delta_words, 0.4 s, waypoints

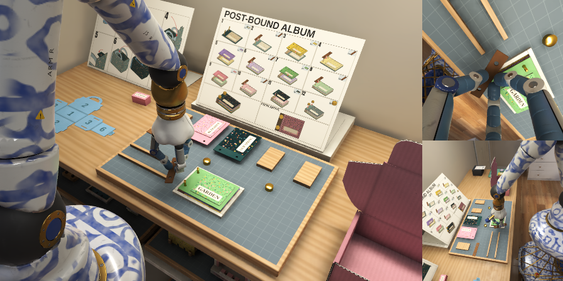R -83 569 609, -1 100 1, 99 1 -13, 7, tips 0 -15 147, 7 7 144, -7 6 145. Base. Camera 658, 0 63 78, 100 0 0

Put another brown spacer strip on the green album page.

R right 44 down 4 near 5 cw 22 close 7t500506497i499497499m502496498 B500500500
